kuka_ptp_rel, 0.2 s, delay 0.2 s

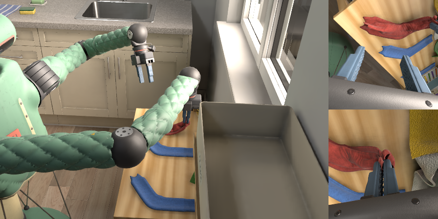R joints 96 -14 -92 73 -84 88 -18, 657 424 72, -1 0 -100, 97 24 -1, 4. L joints 133 109 -107 136 105 -92 92, 443 511 183, 30 -31 -90, 79 -44 42, 60. Torso joints 463. Camera 897 -750 933, -23 79 -56, 96 29 3

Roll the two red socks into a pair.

R: PTP_REL {A1 1.57, A2 0.17, A3 0.80, A4 1.70, A5 -0.18, A6 0.26, A7 0.61}
R: GRIP(1.6)
L: PTP_REL {A1 -0.23, A2 0.42, A3 0.38, A4 -0.57, A5 1.49, A6 1.53, A7 4.16}
